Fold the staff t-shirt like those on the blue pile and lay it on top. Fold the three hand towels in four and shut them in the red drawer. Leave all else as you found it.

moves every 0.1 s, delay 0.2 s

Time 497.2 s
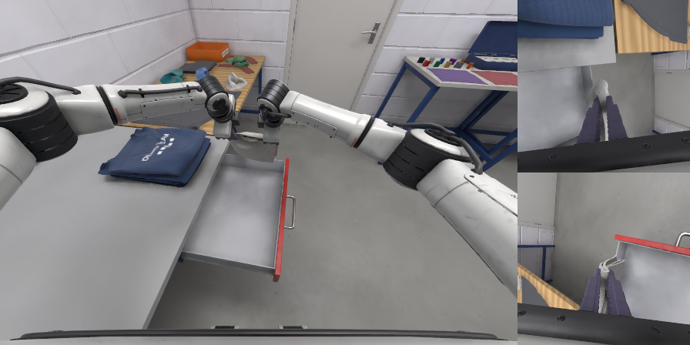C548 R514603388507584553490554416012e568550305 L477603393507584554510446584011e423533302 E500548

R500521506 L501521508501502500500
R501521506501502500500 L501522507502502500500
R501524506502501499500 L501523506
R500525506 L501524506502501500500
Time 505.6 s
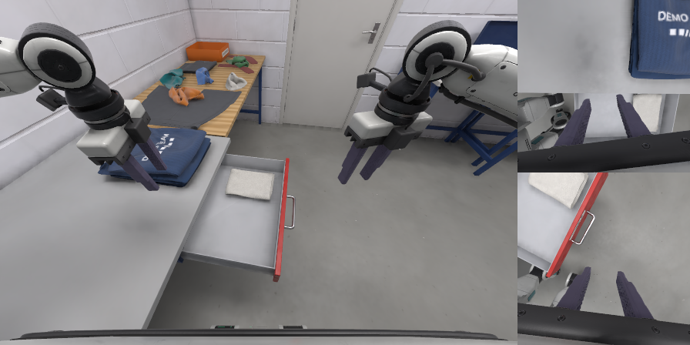C548 R561584323500600501597499525051e620534280 L437584322500600508498492600051e378519269 E500548

R512500496500483499500 L491500495499499501500
R512500496500483500500 L491500495499499501500
R511500495501483500500 L491500495499498500500
R510500495501483499500 L491500495
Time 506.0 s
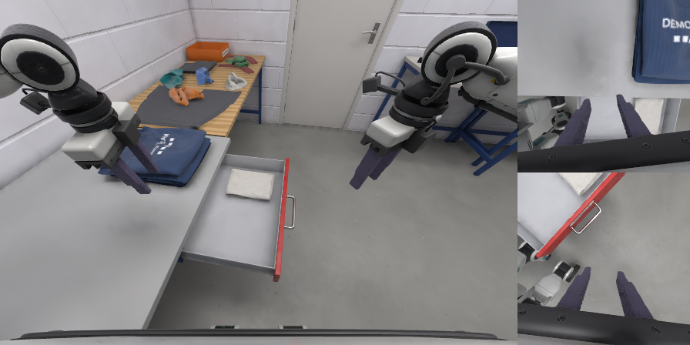C548 R567584321501600502587498550051e624535276 L433584319500600508497492600051e376520266 E500548

R511500496500483499500 L492500495
R511500496500483499500 L492500496500499500500
R510500496500483499500 L492500496
R509500496500482500500 L492500496499499500500
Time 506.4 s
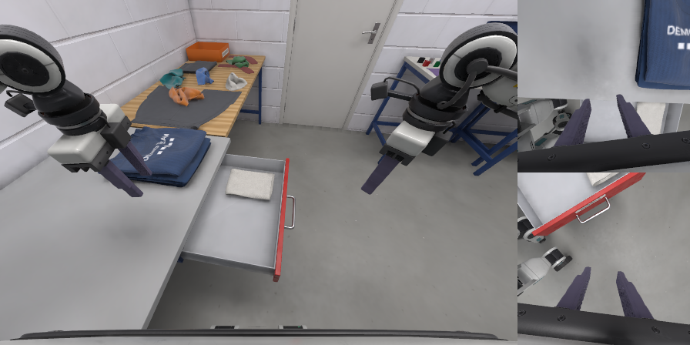C548 R572584319501600503570497571051e627535271 L429584317500600507495493600051e374522262 E500548

R509500497500482500500 L492500497
R509500497501483499500 L493500497499499500500
R508500497501483499500 L493500497
R507500497500483500500 L493500498500499500500
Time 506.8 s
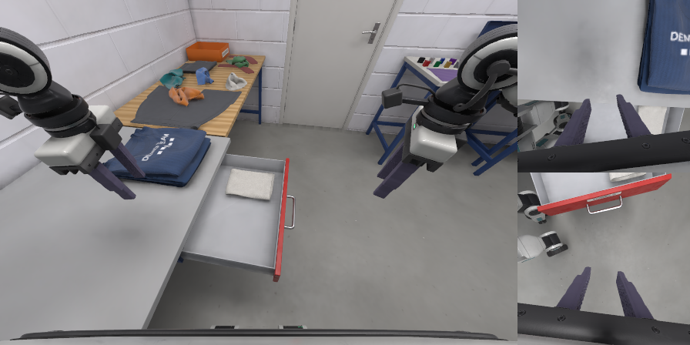C548 R576584318501600504548497587051e630536267 L425584316500600506493494600051e372523259 E500548

R507500497500483500500 L493500499
R506500497500485499500e503498493 L495500499499499501500
R505500498500488499500e502497494 L496500499
R503501499500491500500 L496501499500499500500
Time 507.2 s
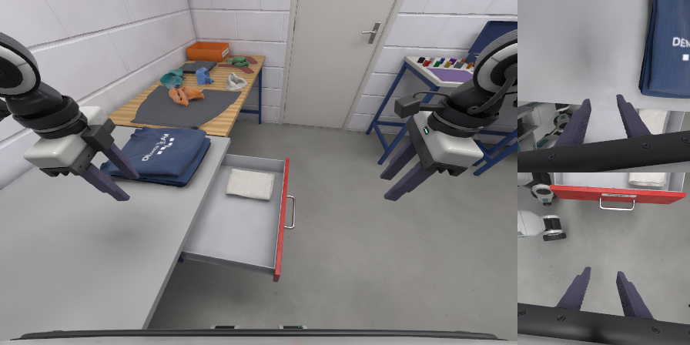C548 R579584316500600505521495598051e632536262 L422584315500600506492494599051e371524257 E500548

R502501499500493500500
hold
hold
hold
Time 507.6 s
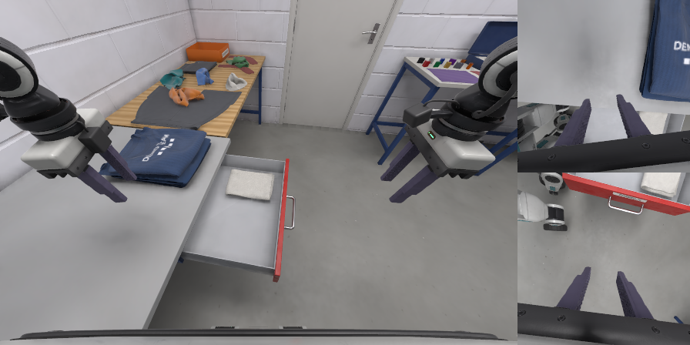C548 R581585316500600505509495600051e633536261 L421585314500600506491494599051e370525256 E500548

B496500496
B484500486
L500499499 B468501471
R502498497501500500500 B455502459
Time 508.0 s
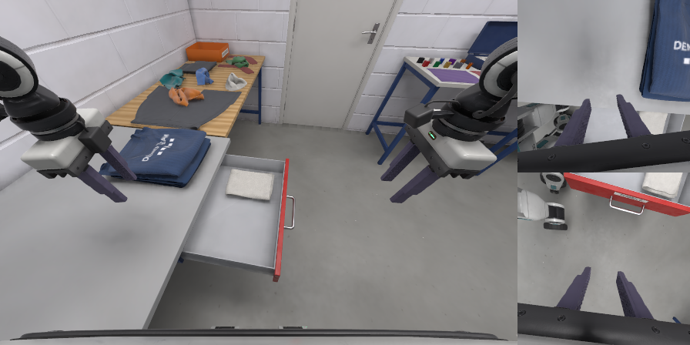C548 R581585315500600505508495600051e633536261 L421585314500600505491495599051e370524255 E500548

L501498498 B448502453
R500499499 B449502453
B456502459
B468501471
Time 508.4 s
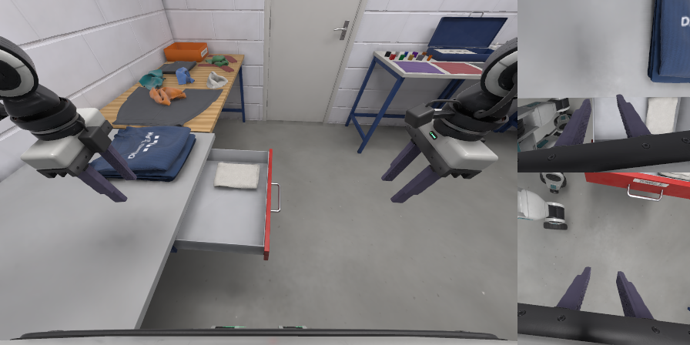C548 R581585315500600505508495600051e633536261 L421585314499600505491495599051e370524256 E500548

B485500485
R499501503 L499501501 B498500494
B504500493
R499501501 L499501501 B505500486
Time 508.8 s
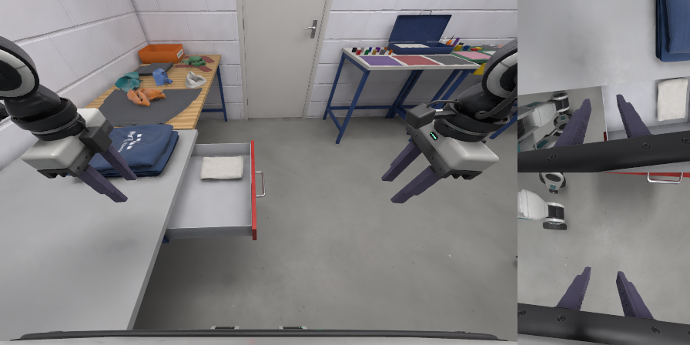C548 R581584316500600506508494599051e633536261 L421584315499600506491494599051e370525257 E500548

B505500477
R501500499 L501500500 B506500469
B507500462
B508499456
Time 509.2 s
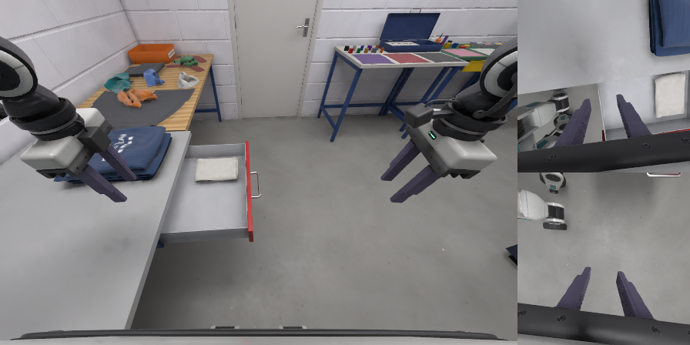C548 R581585316500600505508495600051e633536261 L421585314500600506491494599051e370525256 E500548

R501500499 B509499450
B511499444
L501500501 B513500438
B514500434
